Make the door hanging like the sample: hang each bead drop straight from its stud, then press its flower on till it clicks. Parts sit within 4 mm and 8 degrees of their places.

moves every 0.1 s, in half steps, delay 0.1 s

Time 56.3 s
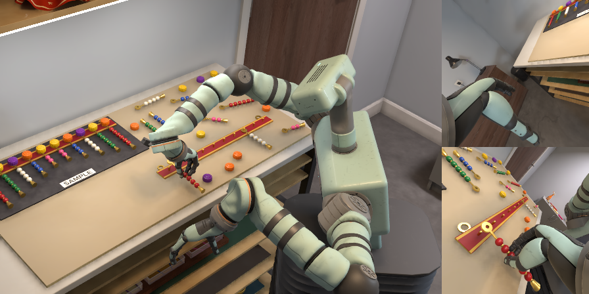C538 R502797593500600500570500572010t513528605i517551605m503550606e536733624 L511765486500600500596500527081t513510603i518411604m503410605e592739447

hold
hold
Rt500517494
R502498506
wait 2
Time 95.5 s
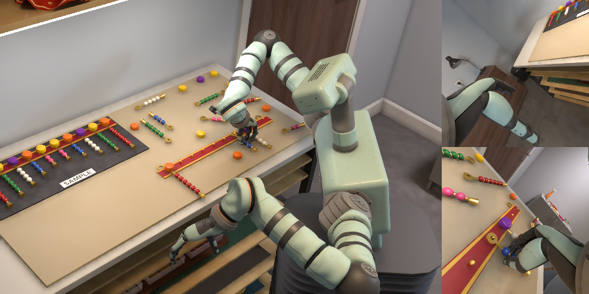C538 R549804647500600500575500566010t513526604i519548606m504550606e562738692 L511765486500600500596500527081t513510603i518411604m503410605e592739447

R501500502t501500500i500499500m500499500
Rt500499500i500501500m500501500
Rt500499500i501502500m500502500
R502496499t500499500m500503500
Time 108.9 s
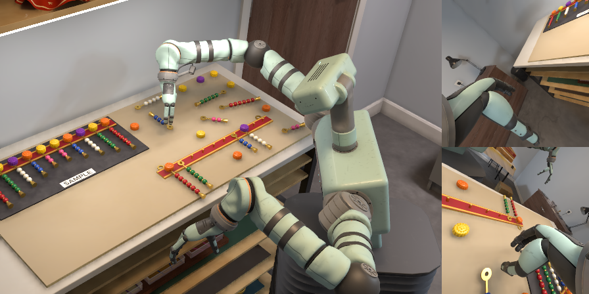C538 R485791656501600500488500401033t513516604i518562605m503562605e558747692 L511765486500600500596500527081t513510603i518411604m503410605e592739447

R481508546501564502500
R483508542501560502500
R486508537500552503500
R490512529498540501500
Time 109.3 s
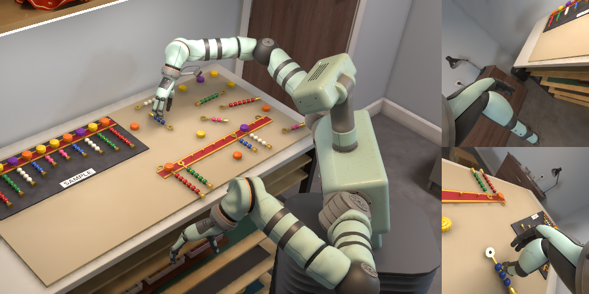C538 R481794666500600500443500418033t513516604i518562605m503562605e564748697 L511765486500600500596500527081t513510603i518411604m503410605e592739447

R492514519500528500500
R498508510500514500500
R501500502
hold
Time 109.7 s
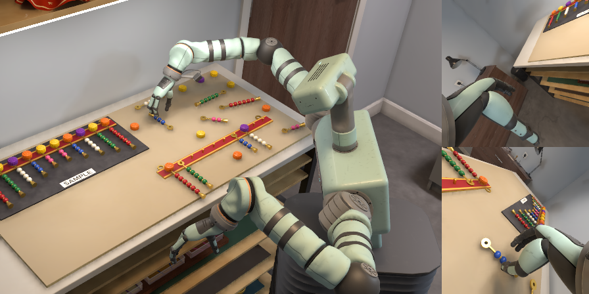C538 R479796670500600500430500429033t513516604i518562605m503562605e566748698 L511765486500600500596500527081t513510603i518411604m503410605e592739447

hold
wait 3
R503496498
hold
hold
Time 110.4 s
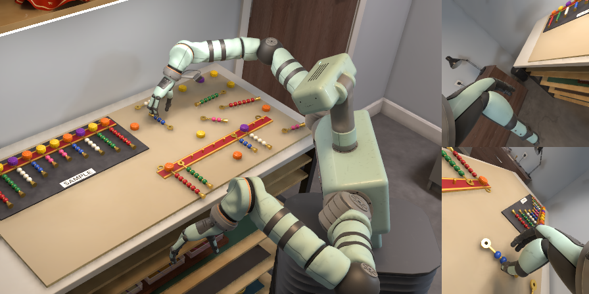C538 R479796669500600500430500428033t513516604i518562605m503562605e566748698 L511765486500600500596500527081t513510603i518411604m503410605e592739447

hold
R500518500t500506500i500495500m500495500
R499538498
R500538500i500495500m500495500
R503526500t500504500i500495500m500495500
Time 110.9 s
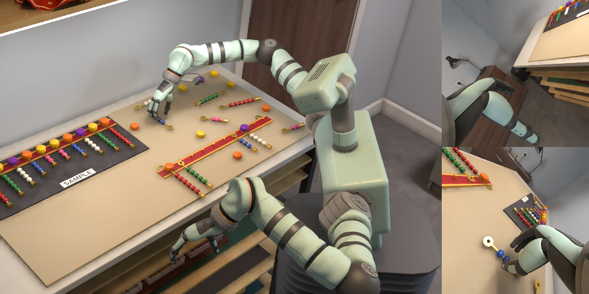C538 R478802669500600499430500428025t513521604i518558605m503558605e565751698 L511765486500600500596500527081t513510603i518411604m503410605e592739447

R503512500t500504500i500495500m500495500
Rt500504500i500495500m500495500
Rt500504500i500495500m500495500
Rt500504500i500495500m500495500
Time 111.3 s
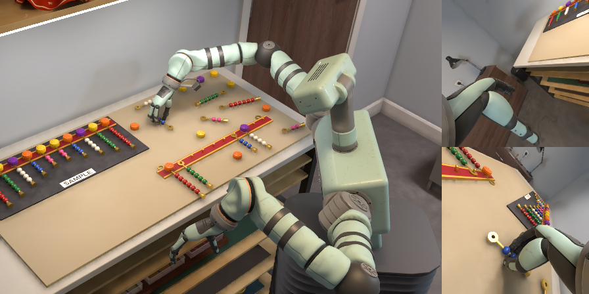C538 R478805669500600500430500428016t513525604i518553605m503553605e565751698 L511765486500600500596500527081t513510603i518411604m503410605e592739447

Rt500499500i500494500m500495500
Rt500504499i500497499m500499499
Rt501511496i499494497m500498498
Rt502518494i499492496m501497498
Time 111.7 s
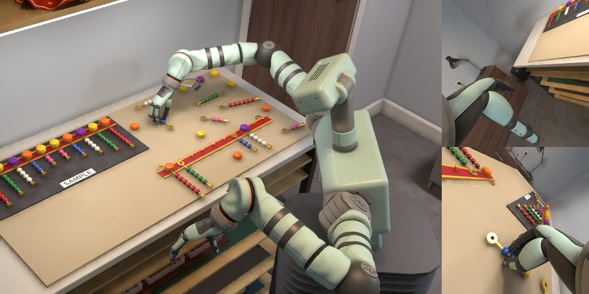C538 R478805669500600500430500428013t513524605i518549606m503550606e565751698 L511765486500600500596500527081t513510603i518411604m503410605e592739447

Rm501496498
Rt501516495i500490497m500495498
R503492498i500490496
R505470496500496500500
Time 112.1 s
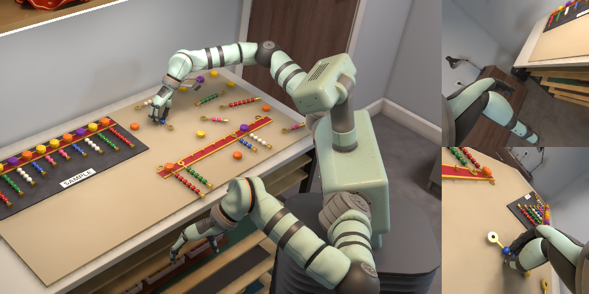C538 R479805669500600500430500428010t513527604i518550605m503551605e565751698 L511765486500600500596500527081t513510603i518411604m503410605e592739447

R508446494500490500500
R517446483501470502500
R527462473500450500500
R532478469500438500500
